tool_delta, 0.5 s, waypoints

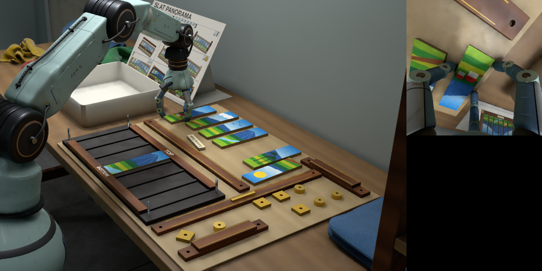R -65 737 1709, 1 100 -1, -56 1 83, 80, tips 0 -48 147, 42 25 146, -42 25 147. Base. Camera 1561, 1 43 90, 100 -2 0

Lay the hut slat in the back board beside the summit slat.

R500500503500500500480t500505500i496497500m504498500 B500500500
